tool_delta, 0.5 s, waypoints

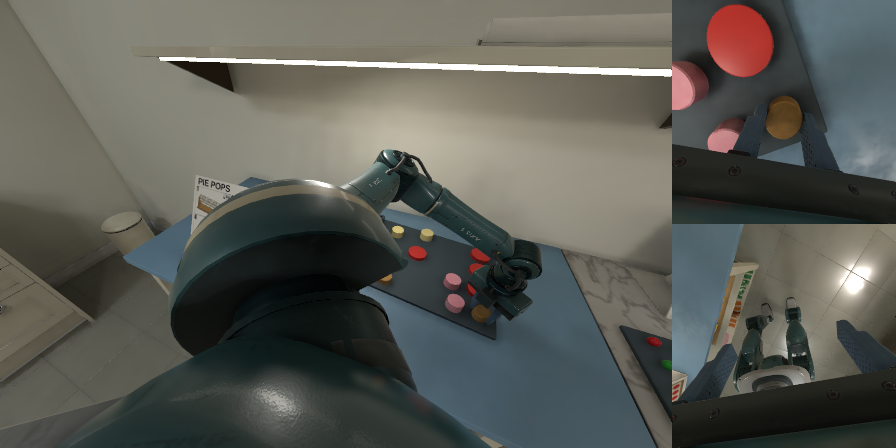R 321 168 -137, 0 100 0, 25 0 -97, 110. L 378 536 310, 8 99 6, 43 1 -90, 36. Base. Head 75 39. Camera 571, 0 62 78, 100 0 0

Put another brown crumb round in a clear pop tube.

R500500501 L482455449501500499497 B500500500 E499500
